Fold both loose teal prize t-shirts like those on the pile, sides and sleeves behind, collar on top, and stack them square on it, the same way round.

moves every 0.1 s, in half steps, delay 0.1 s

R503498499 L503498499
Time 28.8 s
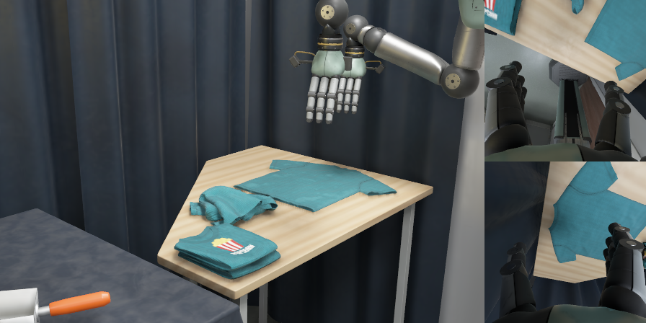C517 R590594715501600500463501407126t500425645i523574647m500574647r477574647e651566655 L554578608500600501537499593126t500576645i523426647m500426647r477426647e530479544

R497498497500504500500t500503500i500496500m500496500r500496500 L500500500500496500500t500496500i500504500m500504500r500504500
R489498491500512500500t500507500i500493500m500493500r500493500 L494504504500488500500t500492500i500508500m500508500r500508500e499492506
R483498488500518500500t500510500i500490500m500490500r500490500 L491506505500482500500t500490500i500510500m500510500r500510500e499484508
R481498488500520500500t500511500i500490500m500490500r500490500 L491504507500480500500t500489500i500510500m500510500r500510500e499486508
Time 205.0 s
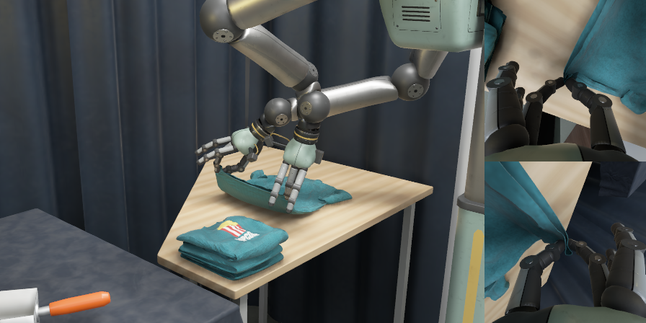C517 R489631655435574515426441469000t500492645i523577645m500508648r477578645e615566647 L534631609480597513534494594000t500510645i523422646m500493649r477423645e493521567

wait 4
Re496504505 Le498498506
R503496499e499512506 Le498500506
Re500520504 L502496501e495508502
Re500528504 Le493512501
Re500532504 Le494514504
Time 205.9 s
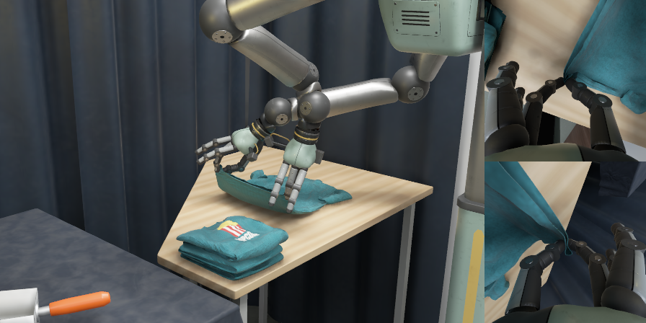C517 R490631655435574515425441469000t500492645i523577645m500508648r477578645e616571648 L534631609480597513534494594000t500510645i523422646m500493649r477423645e492523568

Re500536504 Le494514504
Re500538504 Le494514504
R501498498e498538504 Le494516504
Re498534504 L503498499e494514504
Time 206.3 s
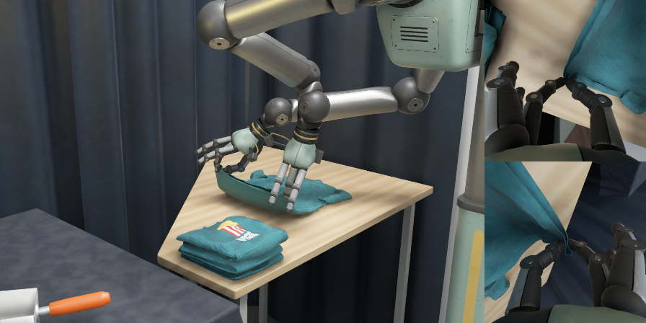C517 R490631655435574515426441469000t500492645i523577645m500508648r477578645e617579649 L534631609480597513534494594000t500510645i523422646m500493649r477423645e490526569

Re497532503 Le496512505
Re497528501 L503500499e497510503
R502500501e496520500 Le497508503
Re496512500
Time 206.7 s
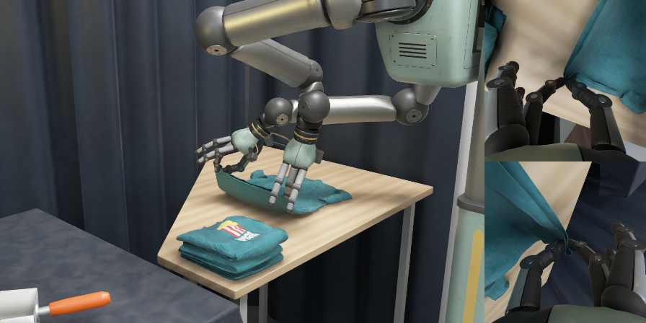C517 R489631655435574515425441469000t500492645i523577645m500508648r477578645e617585650 L534631609480597513534494594000t500510645i523422646m500493649r477423645e489528570

hold
hold
hold
hold
hold
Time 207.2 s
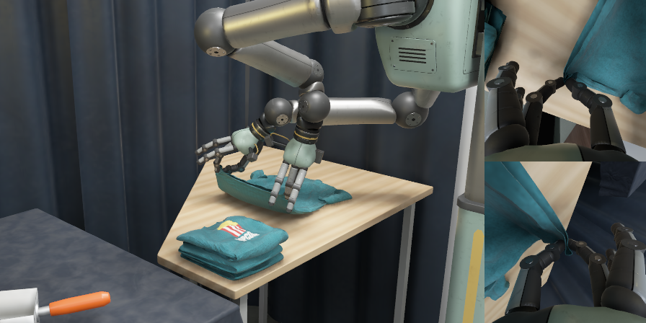C517 R489631655435574515426441469000t500492645i523577645m500508648r477578645e617586650 L534631609480597513534494594000t500510645i523422646m500493649r477423645e489529570

hold
R501498498505494498500 L501500498500498500500
R500500496511488494500 L499502497499496502500e502488512
R498504495516482489500 L497504497497494501500e505484518
R494506493518476488500 L496506494497492501500e503488512
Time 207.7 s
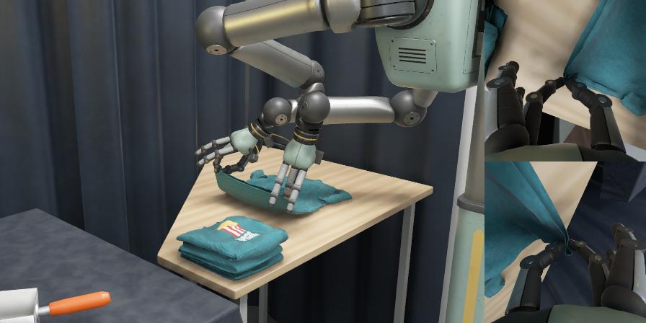C517 R489631654437576515426447459000t500492645i523577645m500508648r477578645e615585652 L533631608479597512531495595000t500510645i523422646m500493649r477423645e490527572

R490508489521472487500 L493510491497492501500
R487514484523472486500 L490514487497492501500
R485516480523472486500 L488518482497490501500
R483518479522472485500t500528483 L486520481497490501500
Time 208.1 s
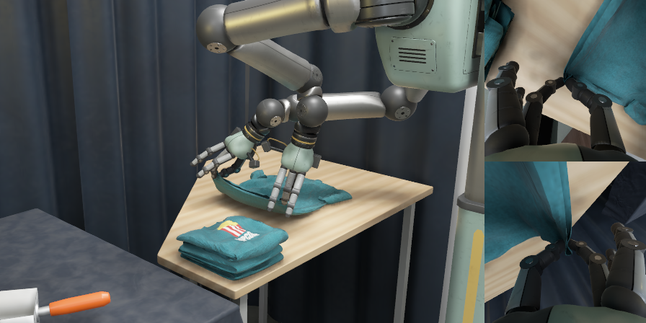C517 R486635651442580515433464436000t500492645i523577645m500508648r477578645e608580654 L531635606478597508525497597000t500510645i523422646m500493649r477423645e490528572

R481520479522472485500 L486522481497492501500
R479524478520476485500 L485524480497490503500
R475526476510488482500 L482526477492480503500
R473528473500500480500 L481530474488472502500
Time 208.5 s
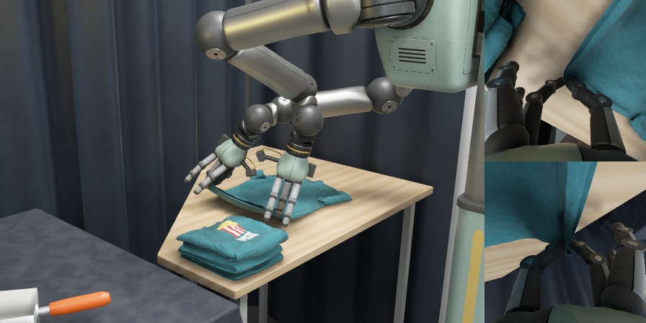C517 R481640647450585517441481422000t500493645i523577645m500508648r477578645e597575652 L527640601476597502515501599000t500510645i523422646m500493649r477423645e490531570

R477526473496504483500 L484528478488474502500
R482522477497504488500 L486524483491480500500
R491512490499502493500 L493512491496490500500
hold
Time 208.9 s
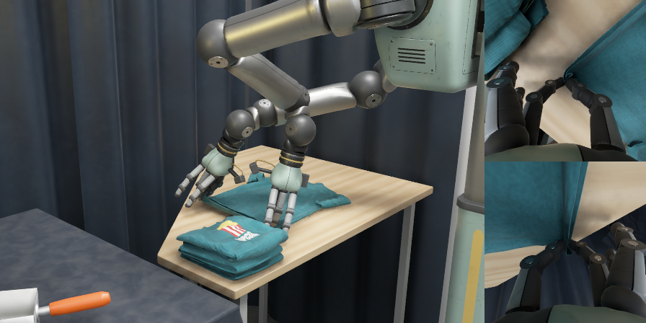C517 R477646642459590516437485424000t500493645i523577645m500508648r477578645e586570644 L523646598476597492500508600000t500510645i523422646m500493649r477423645e491535569

hold
L504498500
hold
hold
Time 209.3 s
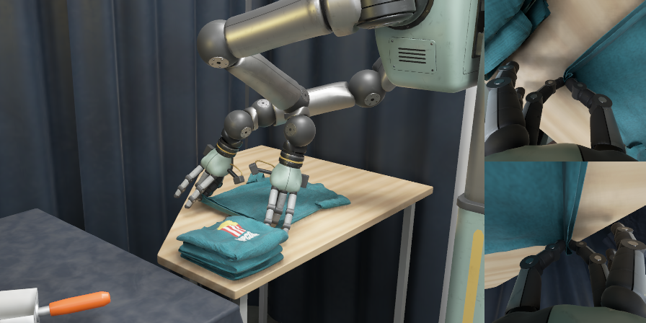C517 R477646642459590516437485424000t500493645i523577645m500508648r477578645e586570644 L524646598476597492500508600000t500510645i523422646m500493649r477423645e491535569

Rt500524485i500503499m500461472r500502499
Rt500509493i500512494m500480487r500511494
Rt500492499i500522487m500504497r500517490
Rt500485500m500513499r500519488
Rt500483501i500515489m500515499r500516489
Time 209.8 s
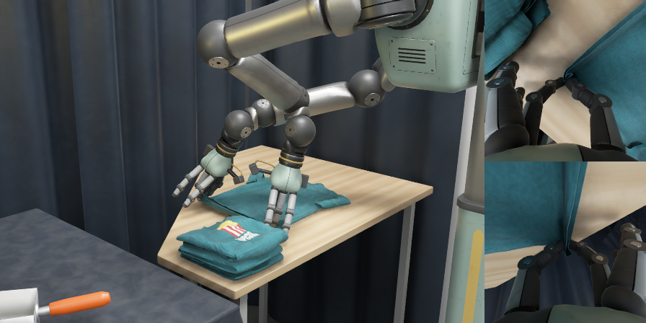C517 R477646642459590516437485424005t500488644i523596635m500510645r477592637e586570644 L524646598476597492500508600000t500510645i523422646m500493649r477423645e491535569

Ri500507494m500513501
Rt500495501m500505501
Rr500502498
Rt500501500
Rm500499500
R498498495 L501498498501494498500
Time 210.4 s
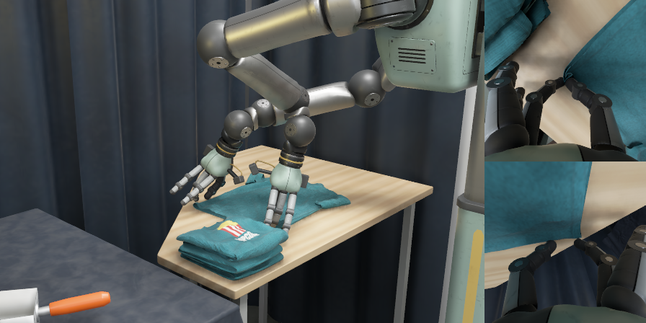C517 R477646642459590516437485424027t500477645i523601630m500522647r477602629e586570644 L524646598476597492500508600000t500510645i523422646m500493649r477423645e491535569

R490500489 L498498495503484493500
R483502484 L495498491506478487500
R482502481 L495498491506476485500
R482502481 L497498492506474485500
